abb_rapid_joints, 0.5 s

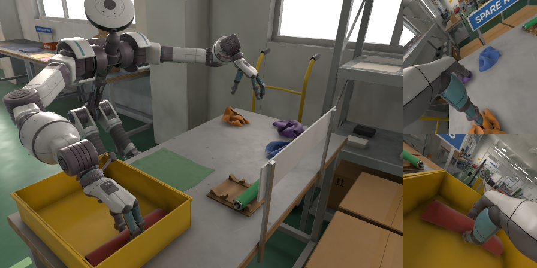R joints 107 54 -75 52 85 -36 -4, 992 -609 885, 24 0 -97, 97 0 24, 35, tips 21 25 154, 30 81 155, 5 81 155. L joints 112 52 -65 102 59 -85 50, 823 263 1042, -1 0 -100, -100 -7 1, 119, tips 22 14 152, 30 -130 154, 6 -130 154. Torso joints 369. Base. Camera 1516 -961 1465, -56 71 -42, 78 62 1
T_ROB_R: MoveAbsJ [107.2,53.6,-75.3,51.9,84.8,-36.1,-4.1], vmax, fine, tool0;
T_ROB_R: g_MoveTo 35.2;
T_ROB_R: Set_thumb [20.8,25.3,153.9];
T_ROB_R: Set_index [29.8,81.1,155.0];
T_ROB_R: Set_middle [5.3,80.7,154.8];
T_ROB_L: MoveAbsJ [111.5,51.9,-64.7,102.3,58.8,-84.6,49.6], vmax, fine, tool0;
T_ROB_L: g_MoveTo 119.0;
T_ROB_L: Set_thumb [21.6,13.5,151.9];
T_ROB_L: Set_index [29.9,-129.7,153.6];
T_ROB_L: Set_middle [5.8,-130.2,154.5];
Set_torso [369.4];
Set_base [0.0,0.0,0.0];

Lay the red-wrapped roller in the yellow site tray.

T_ROB_R: MoveAbsJ [107.1,53.5,-75.3,51.8,84.8,-36.1,-4.1], vmax, fine, tool0;
T_ROB_R: g_MoveTo 54.7;
T_ROB_R: Set_thumb [21.0,17.9,153.8];
T_ROB_R: Set_index [30.2,98.3,155.0];
T_ROB_R: Set_middle [5.9,97.8,154.8];
Set_base [-0.2,-0.1,0.0];
